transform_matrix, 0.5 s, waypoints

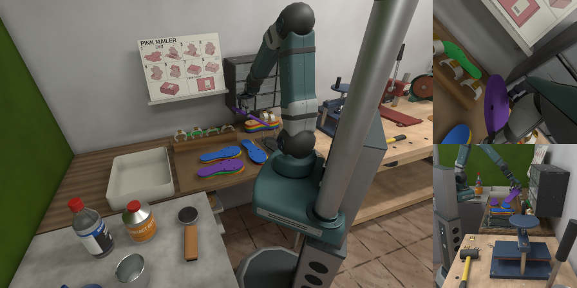R 385 -359 1111, -5 -6 -100, 73 -69 0, 55, tips 15 -1 125, 16 92 126, 6 45 63. Base. Camera -8 611 1581, 44 -72 -54, -87 -48 -6
matrix: 0.683 0.728 -0.053 0.385 0.726 -0.685 -0.055 -0.359 -0.077 -0.001 -0.997 1.111; gripper: 0.055; thumb: 0.015 -0.001 0.125; index: 0.016 0.092 0.126; middle: 0.006 0.045 0.063
base: 0.000 0.000 0.000

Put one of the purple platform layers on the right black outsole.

matrix: 0.970 0.234 0.059 0.221 0.234 -0.972 0.015 -0.438 0.061 0.000 -0.998 1.100; gripper: 0.040; thumb: 0.015 0.009 0.126; index: 0.016 0.083 0.127
